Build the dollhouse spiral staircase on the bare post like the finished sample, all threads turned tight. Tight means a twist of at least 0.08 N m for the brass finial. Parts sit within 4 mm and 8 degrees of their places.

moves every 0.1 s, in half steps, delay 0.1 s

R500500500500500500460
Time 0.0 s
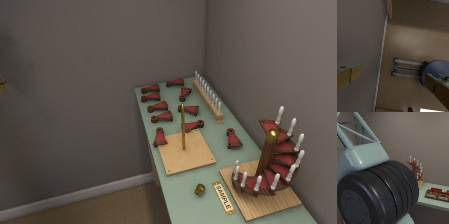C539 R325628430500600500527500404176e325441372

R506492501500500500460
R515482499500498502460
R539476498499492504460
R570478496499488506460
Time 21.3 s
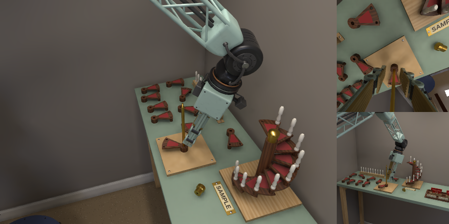C539 R513640391467594512466500406044e447490371

R545476560497422483500
R544476564499422484500
R543478568503424484500
R545478570505424485482
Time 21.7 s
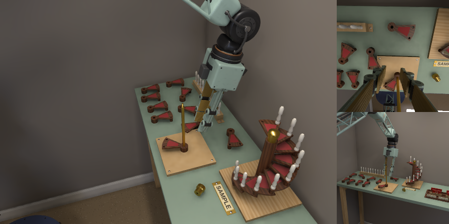C539 R523634405477597493528499404044e444490390

R543480570507424485500
R545480570509424486500
R545480570513424486500
R545482568515424489500
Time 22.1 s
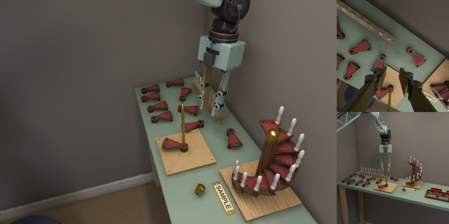C539 R532630419491599489574499433028e441489399

R541486568516426491500
R540496563515432495500
R533508550513446497500
R523522535511462496500
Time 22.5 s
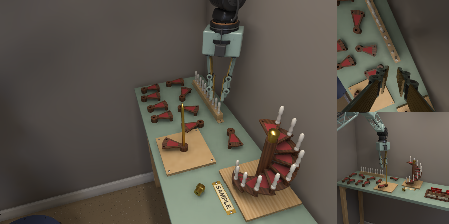C539 R541627433499600496598501479026e442493403

R512534519507482497500
R505534505504494499500
R502524500
hold
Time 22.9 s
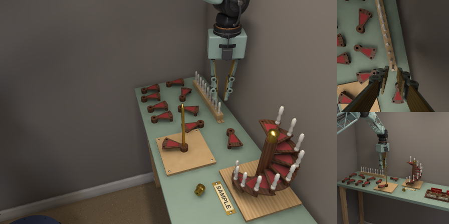C539 R543633436499600499600501491026e443497403

hold
hold
hold
R498512500
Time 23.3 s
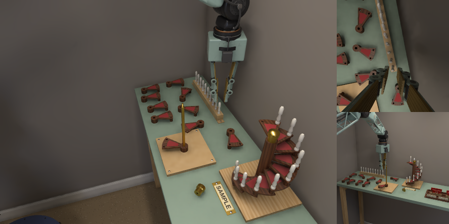C539 R543634436500600500600500491026e443497403

R498526500
R500542500
R500548500
R500542500
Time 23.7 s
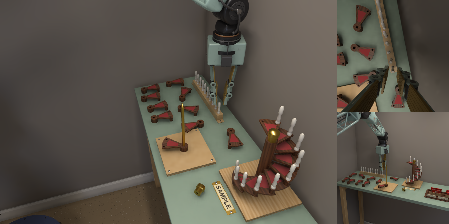C539 R543639436499600500600501491026e444500403

R500532500
R500516500500500498500
hold
hold
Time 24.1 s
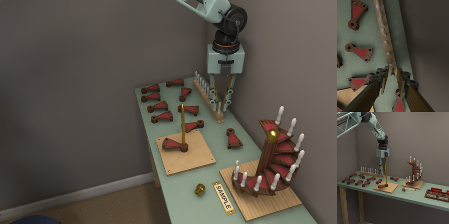C539 R543646436500600500600500491026e445504403

R500498500500500500474
hold
hold
hold
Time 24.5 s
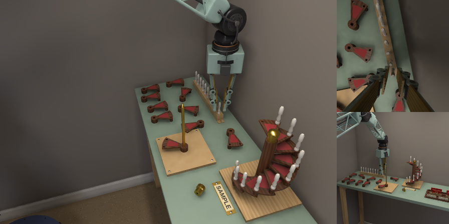C539 R543646436500600500600500491020e445503403

hold
hold
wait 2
R500484500
R500466500
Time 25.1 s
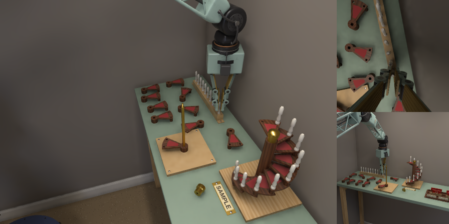C539 R543645436500600500600500491008e445503403

R498440500
R495432497
R480440488500494502500
R460458475500486502500
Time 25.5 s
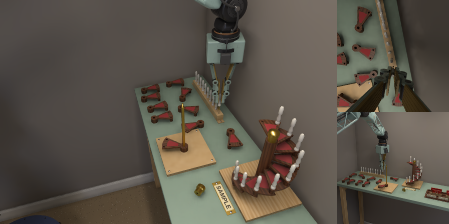C539 R541632435500600500600500493008e442493402

R435476458500478502500
R412482441500472502500
R398490432500468502500
R392494431499466504500
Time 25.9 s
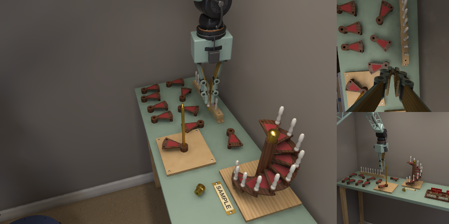C539 R527629426502600501600498509008e436478398

R392498431497464505500
R394500431497464505500
R396506432497466505500
R399512434496468507500
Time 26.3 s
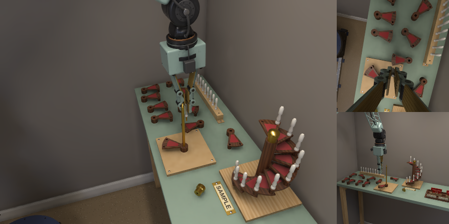C539 R505628411503600501594497534008e426459390

R419520449496474507500
R442528464497480505500
R470534479
R489536492499496504500
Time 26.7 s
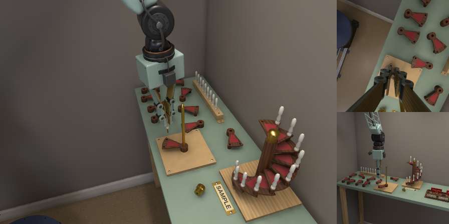C539 R489633401501600500587499550008e422451385

R498524498
hold
hold
hold
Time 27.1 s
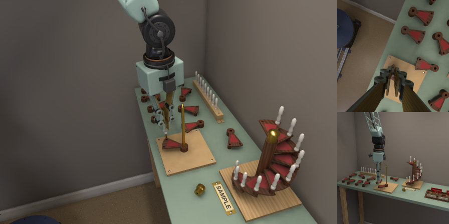C539 R488636401500600500586500551008e424454385

R502508502
R502514502
R502520500
R500522500
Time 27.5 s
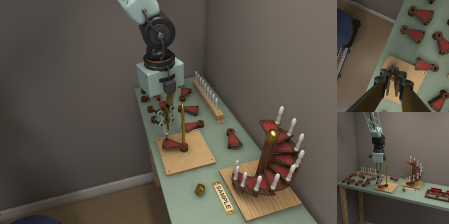C539 R489639401500600500586500551008e425456385

R500524500
R500524500
R500520500
R500516500
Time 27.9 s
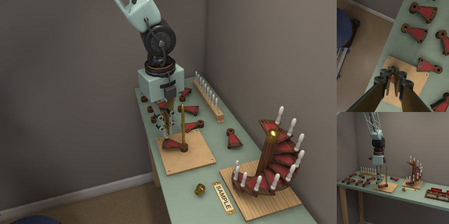C539 R489644401500600500586500551008e428460386

R500510500
hold
hold
R500500500500500500518
hold
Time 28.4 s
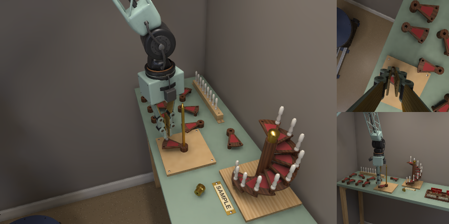C539 R489645401500600500586500551008e428460386

hold
hold
hold
hold
R500484500
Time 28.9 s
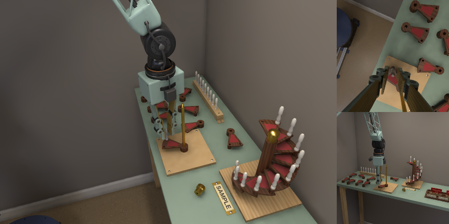C539 R489645401500600500586500551026e428460386

R500466500
R502444502498500500500
R507438506496500499500
R523452519493502496500
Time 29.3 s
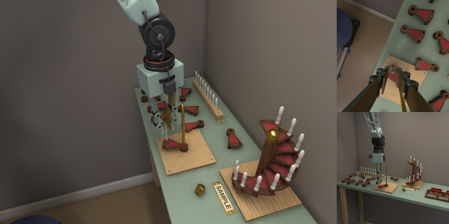C539 R489635402500600499586500550026e424454386

R538474532487506493500
R561500553478510489500
R576514569470510486540
R585528575467510483540
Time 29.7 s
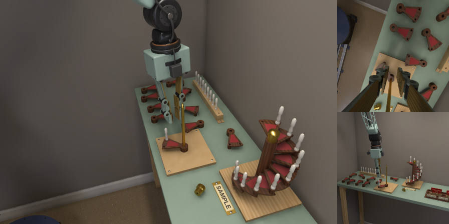C539 R498632409505599489589501546026e423455393

R583536572469510481540
R564544556475508485540
R543550539482506488540
R523550517490502490540
